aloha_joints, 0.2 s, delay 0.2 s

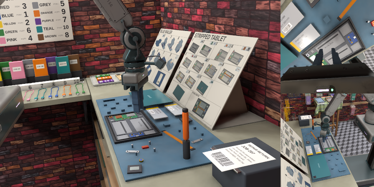R joints -19 43 -10 107 13 30 30, 545 102 66, 0 0 -100, -49 -87 0, 26. Torso joints 571. Base. Camera 406 -747 359, 17 95 -28, 98 -19 -8
[-0.338, 0.757, -0.168, 1.868, 0.230, 0.531, 0.526, 0.24, 0.571, 0.000, 0.000, 0.000]

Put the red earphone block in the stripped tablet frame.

[-0.228, 0.738, -0.270, 1.944, 0.382, 0.504, 0.722, 0.24, 0.571, 0.000, 0.000, 0.000]
